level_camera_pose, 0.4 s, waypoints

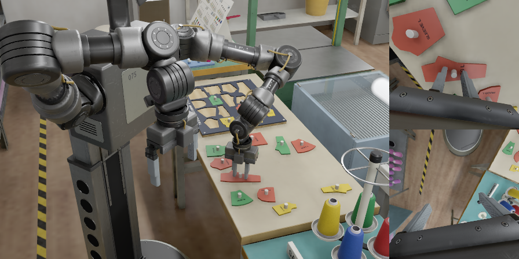R -54 599 790, 0 100 0, 65 0 76, 110. L 153 1013 1287, 0 100 0, 93 0 -36, 32. Base. Camera 1033, -1 54 84, 100 1 0
R487650447500600500565500576110 L538753572500600500593500464032 B500500500

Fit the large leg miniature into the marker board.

L538754572500600500593500464000
